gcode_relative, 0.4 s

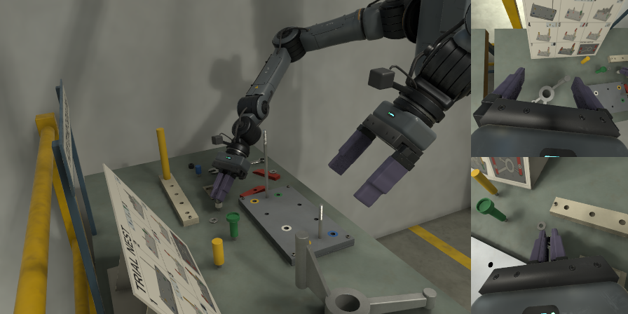R 630 -248 49, 63 37 -69, 50 -86 0, 11. L 571 246 307, 65 -17 -74, -26 -97 0, 94. Camera 919 677 587, -32 -86 -40, -92 38 -6

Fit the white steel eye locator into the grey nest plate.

T1 G91 G1 X-6.4 Y11.3 Z63.1 A0.0 B0.0 C0.0 S0.2
